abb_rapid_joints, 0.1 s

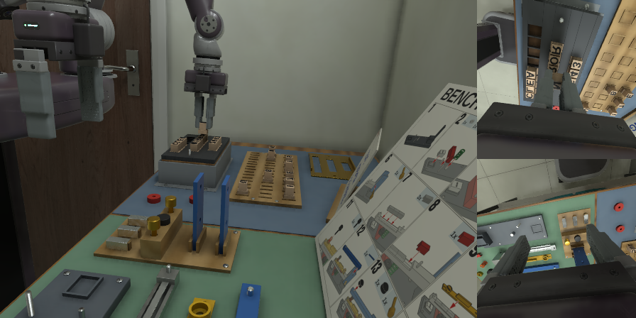R joints 10 -10 23 132 0 35 -10, 281 -226 199, 0 0 -100, -1 100 0, 94. L joints 1 12 27 117 7 25 -97, 356 182 121, -3 -6 -100, 100 1 -3, 16. Torso joints 702. Base. Camera 551 -617 292, -12 95 -30, 99 15 5
T_ROB_R: MoveAbsJ [9.5,-10.3,23.5,132.3,0.1,34.7,-10.0], vmax, fine, tool0;
T_ROB_R: g_MoveTo 94.0;
T_ROB_L: MoveAbsJ [1.1,12.4,27.4,116.8,7.3,25.3,-97.3], vmax, fine, tool0;
T_ROB_L: g_MoveTo 15.9;
Set_torso [702.2];
Set_base [0.0,0.0,0.0];

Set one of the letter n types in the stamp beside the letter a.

T_ROB_R: MoveAbsJ [9.5,-11.2,25.4,131.3,0.0,34.7,-10.0], vmax, fine, tool0;
T_ROB_L: MoveAbsJ [3.0,10.3,27.9,124.2,10.7,21.0,-102.4], vmax, fine, tool0;
T_ROB_L: g_MoveTo 0.0;
Set_torso [703.6];
Set_base [-0.2,-0.1,0.0];
